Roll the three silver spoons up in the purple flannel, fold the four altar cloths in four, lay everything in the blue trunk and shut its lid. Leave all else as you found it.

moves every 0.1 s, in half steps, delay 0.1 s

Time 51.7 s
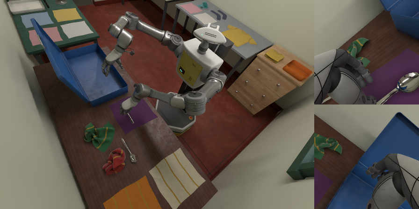C557 R449683427500600500419500442103t509490633i525612635m507613635r489613631e468648528 L475728372500600500585500552026t515471634i526429635m506428636r489457571e571642345

L521484405500496500500e544492471
L521488402500496500500e544498471
L521492402500496500500e539504473
L520494406e534508476
L518498415499498502500e528508481
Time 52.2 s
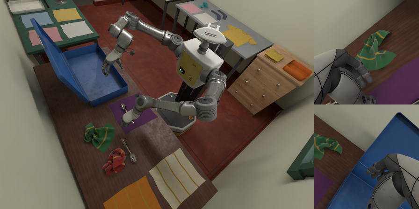C557 R449683427500600500419500442103t509490633i525612635m507613635r489613631e468648528 L480725347500600500584500555026t515471634i526429635m506428636r489457571e583641338

L517504420
L515508423500496500500
L515514423
L514518424
L515524426499498502500e507520491
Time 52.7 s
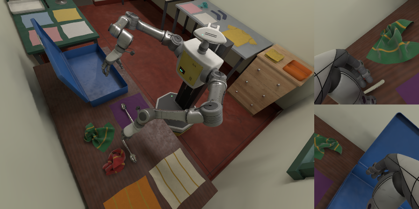C557 R449683427500600500419500442103t509490633i525612635m507613635r489613631e468648528 L483729326500600501583499556026t515471634i526429635m506428636r489457571e589645333

L515526426499496502500
L515532426
L512534430
L508522458
L504506485
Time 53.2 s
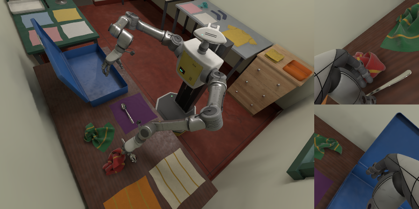C557 R449683427500600500419500442103t509490633i525612635m507613635r489613631e468648528 L486737309500600501582500558026t515471634i526429635m506428636r489457571e590651331

hold
hold
hold
hold
L502508501
L499516502500498500500
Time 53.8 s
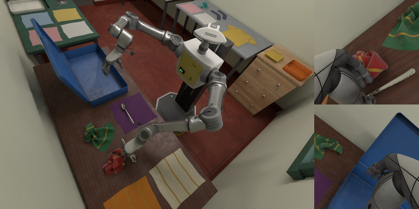C557 R449683427500600500419500442103t509490633i525612635m507613635r489613631e468648528 L486737308500600500582500558026t515471634i526429635m506428636r489457571e590651331

L499520502
L499520502
L499520502
L499520502498500499500
hold
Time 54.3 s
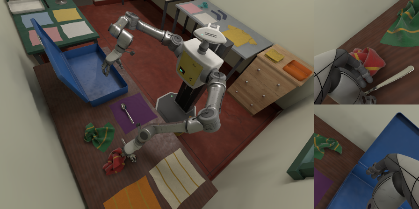C557 R449683427500600500419500442103t509490633i525612635m507613635r489613631e468648528 L485742308500600500581500559026t515471634i526429635m506428636r489457571e588655331

L502502501
L502498501
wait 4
Lt501497500i500502500m500503500
Lt501494500i500505500m500506500
hold
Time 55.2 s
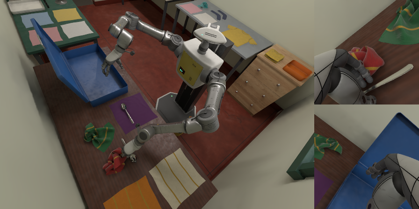C557 R449683427500600500419500442103t509490633i525612635m507613635r489613631e468648528 L485744308500600500581500559023t515469634i526430635m506430636r489457571e588656331

Lt501495500i500505500m500506500
Lt501495500i500505500m500506500
Lt501495500i500505500m500506500
Lt501495500i500505500m500506499
Lt501495500i500505500m500506499
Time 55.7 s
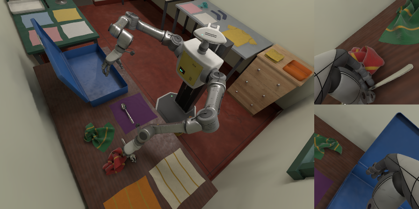C557 R449683427500600500419500442103t509490633i525612635m507613635r489613631e468648528 L485744308500600500581500559006t517461635i526438635m506440636r489457571e588656331

Lt500500499i500505500m500501500
Lt500497499i499501499m500501499
Lt501492497i499503498m500503498r500500499
Lt501488496i499503498m500505497r500500497
Lt501489497i499505499
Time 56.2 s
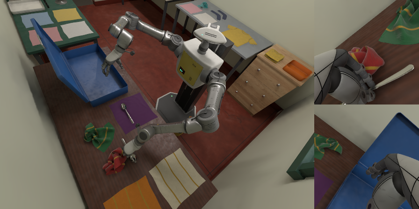C557 R449683427500600500419500442103t509490633i525612635m507613635r489613631e468648528 L485744308500600500581500559002t517460634i526440635m507441635r489457571e588656331

Lt501490497r500500497
Lt500491497i498505498r500500497
Lt500491497r500500497
Lt500490497i499505498r500500497
Lt500490497r500499497
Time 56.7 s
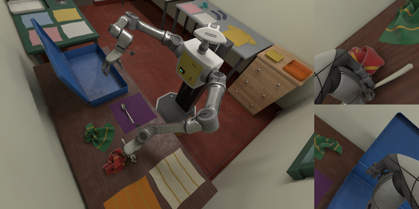C557 R449683427500600500419500442103t509490633i525612635m507613635r489613631e468648528 L485744308500600500581500559002t517459634i525440635m507442635r489457566e588656331

Lt500490497r500499497
L503496502t500491497r500499497
L503486502t500491497r500499498
L502478501t500491497r500499498
L502474501t500490497r500499499e495482506
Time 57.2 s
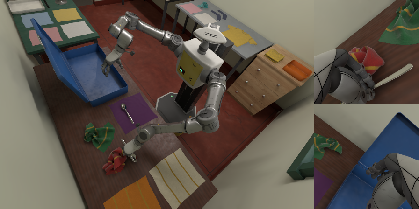C557 R449683427500600500419500442103t509490633i525612635m507613635r489613631e468648528 L485742309500600500581500559002t517459634i526440635m507442635r489455561e588655331

L503474502t500490497r500498499
L505476504t500490497
L503478505t500491497
L502478514502500501500t500491497
L503478525t500490497
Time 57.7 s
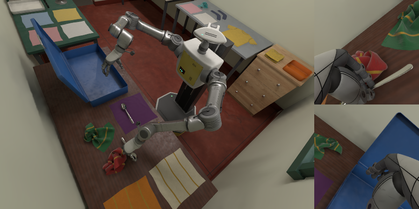C557 R449683427500600500419500442103t509490633i525612635m507613635r489613631e468648528 L485736309500600500581500559002t517459634i526440635m507442635r489453560e589650331

L502478542503500502500t500490497i499504498
L500478558503500502500t500490497
L500480571505498504500t500491497
L499482578505498504500t499491497e494484508
L500484584506500502500t499491497i499505499
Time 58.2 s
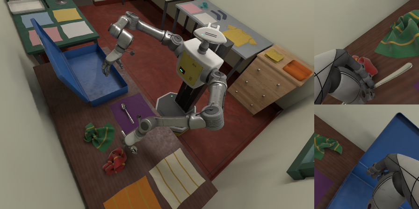C557 R449683427500600500419500442103t509490633i525612635m507613635r489613631e468648528 L485731323497600503580501559002t517459634i526440635m507442635r489453560e591647332

L499486586506500502500t499491497
L497490582505500504500t499491497
L497494579505500504500t499491497
L496498573506500502500t499491497
L497500569504498501500t499491497e476502511
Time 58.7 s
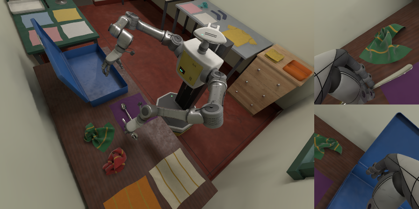C557 R449683427500600500419500442103t509490633i525612635m507613635r489613631e468648528 L484729344494600507580501560002t517459634i526440636m507442635r489453560e588646333

L496504566503498502500t499491497e476502511
L495504565503500502500t499491497e472506513
L495508565504500501500t499491497e470512512
L494510566504500501500t499491497e470514512
L494514566503500502500t499491497e466518514
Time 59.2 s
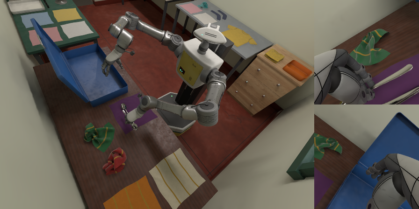C557 R449683427500600500419500442103t509490633i525612635m507613635r489613631e468648528 L482731362493599510580500560002t517459634i526440636m507442635r489453560e581647336

L494516566503500502500t499491497e464520517
L494518566503498502500t499491497e464522517
L496518560503498502500t498491497e465522518
L497512536t498491497e479514511
Lt498491497
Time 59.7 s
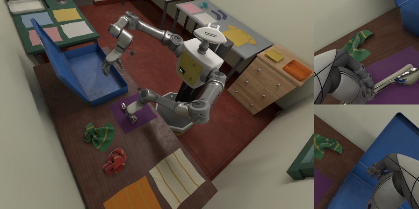C557 R449683427500600500419500442103t509490633i525612635m507613635r489613631e468648528 L480735378491599512579500561002t517459634i526440636m507442635r489453560e574651340

Lt498491497
Lt498491497
Lt498491497
Lt498491497
L502500501t498491497
L501504498t498491497
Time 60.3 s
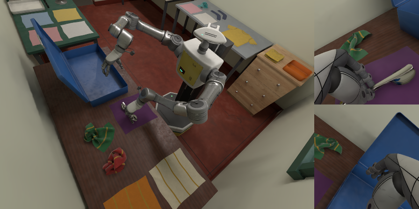C557 R449683427500600500419500442103t509490633i525612635m507613635r489613631e468648528 L480736378491599512579500561002t517459634i526440636m507442635r489453560e574652340

L501506498t498491497
L501506498t498491497
L501506498t498491497
L501508498t498491497
L501508498499498502500t498491497
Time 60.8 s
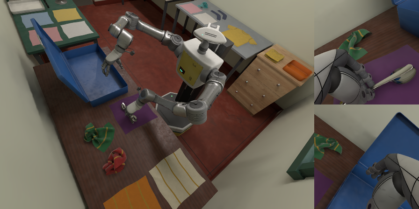C557 R449683427500600500419500442103t509490633i525612635m507613635r489613631e468648528 L479738378491599512579500561002t517459634i526440636m507442635r489453560e573653340

L501508498t498491497
Lt497491497
Lt497491497
L502498501t497491497
Lt497491497
Lt497491497i499504498
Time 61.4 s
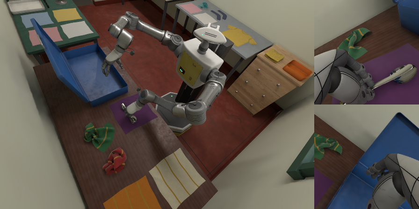C557 R449683427500600500419500442103t509490633i525612635m507613635r489613631e468648528 L479740378490599512578501562002t517459634i526440636m507442635r489453560e573655340

Lt499496498i500502499m500502499
Lt500501500i500500501m500499500
Li500499500
Lm500499500
Lt500501500i500499500m500499500
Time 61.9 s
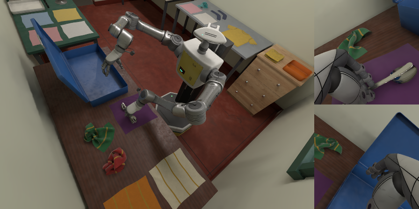C557 R449683427500600500419500442103t509490633i525612635m507613635r489613631e468648528 L479740378490599512578501562005t517461634i526439635m507440635r489453560e573655340

Lt500501500i500498500m500498500
Lt499505500i500495500m500495500r500501501
Lt499508500i500492500m500491500r500502505
Li500492500m500492500r500503507
Lr500502507
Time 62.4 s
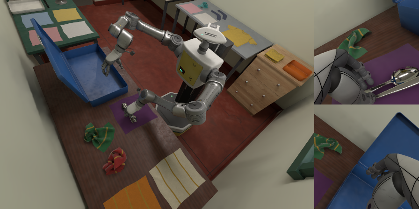C557 R449683427500600500419500442103t509490633i525612635m507613635r489613631e468648528 L479739378490599512578501562020t515468634i526431636m507432635r489455565e573655340

Lm500498500r500501506
hold
hold
L503496500r500500501
L503484500
L504470498
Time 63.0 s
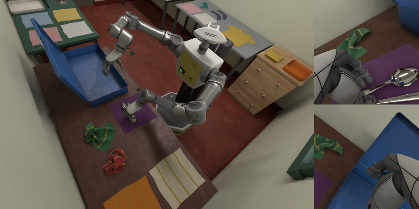C557 R449683427500600500419500442103t509490633i525612635m507613635r489613631e468648528 L479739378490599512578501562024t515469634i526429636m507430635r489456571e573654340

L505466497
L505466494t500501500i500499500m500498500e506474502
L505468491
L506470487
L507472472497502498500t500503500i500497500m500497500
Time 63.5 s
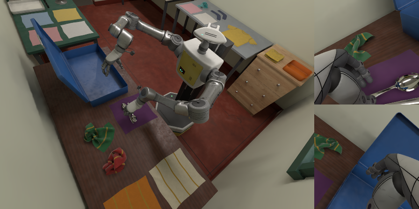C557 R449683427500600500419500442103t509490633i525612635m507613635r489613631e468648528 L480731376490599512579501562026t515470634i526428636m507428635r489456571e576648340

L507472459494502495500t500501500i500499500m500499500
L508474448491504493500t499504500i500496500m500496500
L508476438489504491500t500501500i500499500m500499500
L509478428487504490500t499504500i500496500m500496500e514474501
L509480428487504490500t499504500i500497500m500497500e512476501
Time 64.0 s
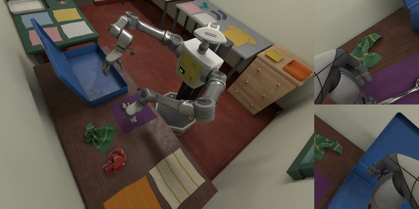C557 R449683427500600500419500442103t509490633i525612635m507613635r489613631e468648528 L481725363496600505580500560032t515473634i526425636m507425635r489456571e581641339

L507486452i500497500e506486502
L504494482497502498500e499498502
hold
hold
L498504532i500499500m500499500
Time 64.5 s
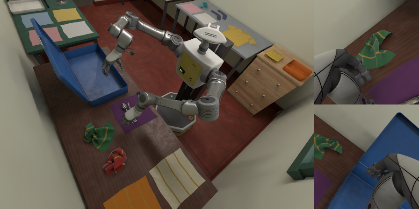C557 R449683427500600500419500442103t509490633i525612635m507613635r489613631e468648528 L482723355500600500582500558039t514477634i526422636m507422635r489456571e582639339

L493510561
L489514575t499504500i500496500m500496500
L488514570500498500500t500501500i500499500m500499500e455508528
L490516564t499504500i500497500m500497500
L493518558t500501500i500499500m500499500
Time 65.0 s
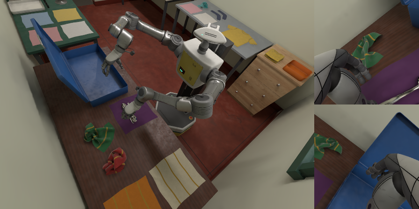C557 R449683427500600500419500442103t509490633i525612635m507613635r489613631e468648528 L479726370500600500581500559044t514479634i526419636m507419635r489456571e573641344

L494520549t499504500i500496500m500496500
L495520542t500501500i500499500m499500500
L496522535t499503500i500497500m500497500
L498524529t499506500i500494500m500494500
L498526522t499509500i500491500m500490500e480516512
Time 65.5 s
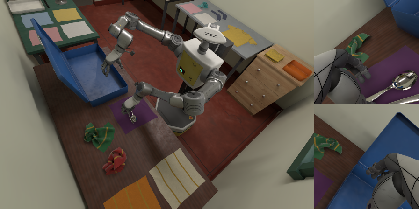C557 R449683427500600500419500442103t509490633i525612635m507613635r489613631e468648528 L477732381500600500581500559051t513483634i526415636m507416635r489456571e566645349

L498526516499500502500
L497528513
L499530512500500500500m500499500
L499532507
L502532504
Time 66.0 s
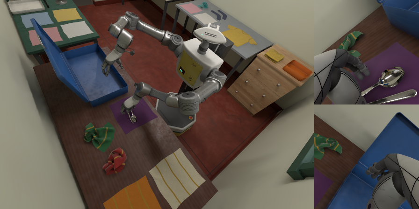C557 R449683427500600500419500442103t509490633i525612635m507613635r489613631e468648528 L476740385500600500581500559068t512491634i526407636m507407635r489456571e561651351

L503520502
hold
hold
L503498500
hold
hold
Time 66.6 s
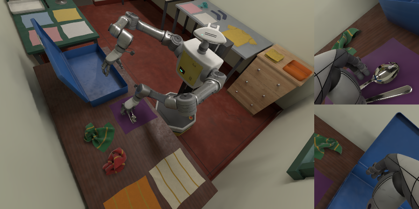C557 R449683427500600500419500442103t509490633i525612635m507613635r489613631e468648528 L476744386500600500581500559068t512491634i526407636m507407635r489456571e561653351

hold
L502498497
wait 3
Lt500498500i500503500m500504500
Lt501495500i500506500m500507500
Lt501491500i500509500m500510500
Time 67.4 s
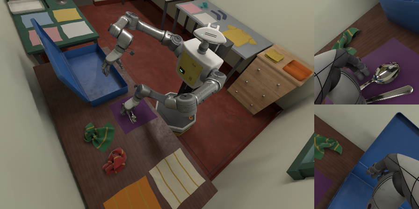C557 R449683427500600500419500442103t509490633i525612635m507613635r489613631e468648528 L476744385500600500581500559063t512489634i526410636m507410635r489456571e561653350

Lt502490500i500510500m500510500
Lt502490500i500511500m500511500
Lt502490500i500511500m500511500
Lt502490500i500506500m500505500
Lt501496500i500506500m500505500
